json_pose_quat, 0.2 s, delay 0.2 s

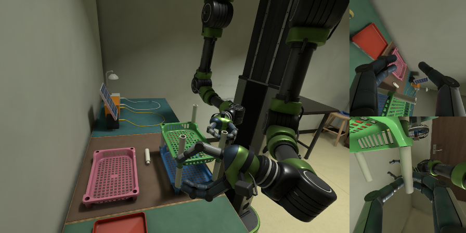R 327 189 227, 64 77 -2, -77 64 0, 14, tips 0 -15 144, 12 16 146, -12 16 146. L 564 307 261, 73 -59 -35, 9 -42 90, 45, tips 0 31 145, 12 -31 146, -12 -31 146. Base. Camera 752 547 538, -48 -77 -42, -87 50 7
{"right": {"position": [0.327, 0.189, 0.227], "rotation": [0.636, -0.303, 0.646, 0.294], "gripper": 0.014, "thumb": [0.000, -0.015, 0.144], "index": [0.012, 0.016, 0.146], "middle": [-0.012, 0.016, 0.146]}, "left": {"position": [0.564, 0.307, 0.261], "rotation": [0.478, 0.783, 0.250, 0.311], "gripper": 0.045, "thumb": [0.000, 0.031, 0.145], "index": [0.012, -0.031, 0.146], "middle": [-0.012, -0.031, 0.146]}, "base": [0.000, 0.000, 0.000]}

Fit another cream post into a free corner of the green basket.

{"right": {"position": [0.327, 0.189, 0.213], "rotation": [0.634, -0.304, 0.648, 0.293], "gripper": 0.000, "thumb": [0.000, 0.009, 0.132], "index": [0.012, -0.003, 0.138], "middle": [-0.012, -0.004, 0.137]}, "left": {"position": [0.563, 0.306, 0.261], "thumb": [0.000, 0.032, 0.145], "index": [0.012, -0.030, 0.146], "middle": [-0.012, -0.030, 0.146]}}
